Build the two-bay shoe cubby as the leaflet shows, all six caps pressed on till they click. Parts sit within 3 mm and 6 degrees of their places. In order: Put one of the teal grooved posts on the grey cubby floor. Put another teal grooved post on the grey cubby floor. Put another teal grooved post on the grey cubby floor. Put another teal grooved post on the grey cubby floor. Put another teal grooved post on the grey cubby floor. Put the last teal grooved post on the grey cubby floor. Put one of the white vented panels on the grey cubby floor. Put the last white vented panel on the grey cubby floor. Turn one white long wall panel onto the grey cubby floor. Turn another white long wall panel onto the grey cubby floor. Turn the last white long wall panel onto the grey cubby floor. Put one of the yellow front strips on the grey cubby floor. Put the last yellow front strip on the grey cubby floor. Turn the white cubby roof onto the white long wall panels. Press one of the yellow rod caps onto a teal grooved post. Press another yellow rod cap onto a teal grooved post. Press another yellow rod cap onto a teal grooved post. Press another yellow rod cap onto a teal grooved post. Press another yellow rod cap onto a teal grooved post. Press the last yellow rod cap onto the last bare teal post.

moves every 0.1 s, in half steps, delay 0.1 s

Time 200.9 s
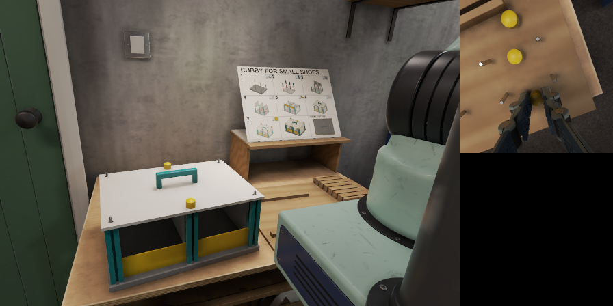C519 R632602430501600500598499518019e628466374

R496450501
R475434497e485454476
R449432495
R425440494
R406456492
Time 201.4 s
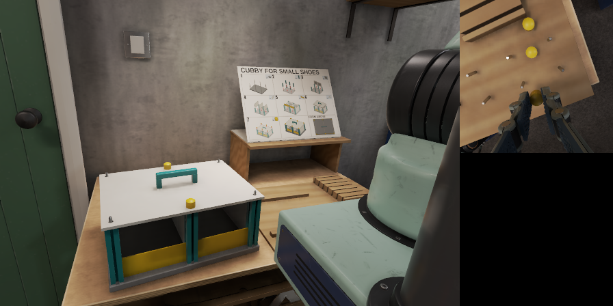C519 R620585429501600501598498518019e621453369

R398466492
R398466492e453462505
R397468491e456468502
R397470491
R396470492
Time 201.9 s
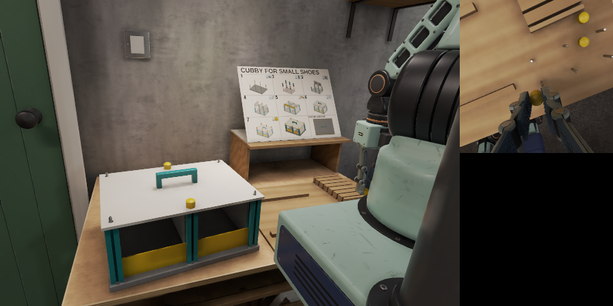C519 R591576427501600501598499518018e607442371

R394470493
R394472490
R394474490
R394476490e458486508
R396476492
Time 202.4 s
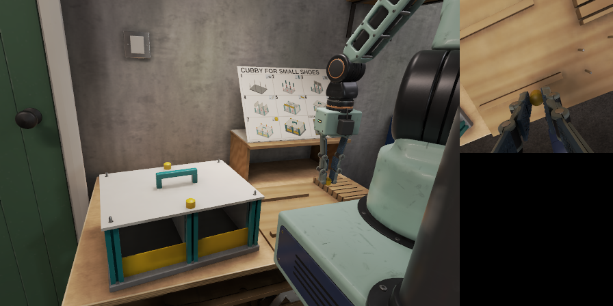C519 R563569425501600501598498517019e591435373

R398476492
R394476490
R394478490
R396480492e457500517
R394480493e460504520
